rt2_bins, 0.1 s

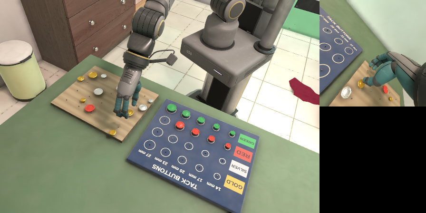R 623 132 66, 3 1 -100, 94 35 3, 34, tips 13 16 105, 20 63 106, 5 62 106. Base. Camera 863 470 553, -48 -45 -75, -74 66 7

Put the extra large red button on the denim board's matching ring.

0 137 114 127 127 127 120 148 128 128 128 128 128 128 128 128 128 128 128 128
